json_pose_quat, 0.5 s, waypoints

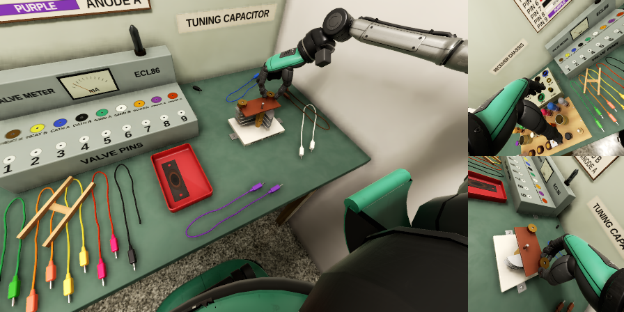R 505 -383 902, -1 0 -100, 72 70 0, 18, tips 15 31 124, 23 64 125, 6 64 125, -10 42 57, -22 42 51. L 320 378 1071, 0 0 -100, -100 0 0, 96, tips 15 12 123, 21 -106 124, 4 -106 125, -13 -107 122, -28 -104 102. Base. Head -28 47. Camera 134 -37 1261, 49 -32 -81, -46 -89 7
{"right": {"position": [0.505, -0.383, 0.902], "rotation": [0.003, -0.390, -0.921, 0.001], "gripper": 0.018, "thumb": [0.015, 0.031, 0.124], "index": [0.023, 0.064, 0.125], "middle": [0.006, 0.064, 0.125], "ring": [-0.010, 0.042, 0.057], "little": [-0.022, 0.042, 0.051]}, "left": {"position": [0.320, 0.378, 1.071], "rotation": [0.001, 0.707, -0.707, 0.000], "gripper": 0.096, "thumb": [0.015, 0.012, 0.123], "index": [0.021, -0.106, 0.124], "middle": [0.004, -0.106, 0.125], "ring": [-0.013, -0.107, 0.122], "little": [-0.028, -0.104, 0.102]}, "base": [0.000, 0.000, 0.000], "head": [-0.481, 0.820]}

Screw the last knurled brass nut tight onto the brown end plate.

{"right": {"position": [0.504, -0.380, 0.902], "rotation": [0.004, -0.746, -0.666, -0.003], "gripper": 0.004, "thumb": [0.016, 0.041, 0.121], "index": [0.022, 0.059, 0.124], "middle": [0.006, 0.058, 0.123], "ring": [-0.010, 0.043, 0.056], "little": [-0.021, 0.041, 0.052]}, "left": {"position": [0.319, 0.378, 1.071]}}
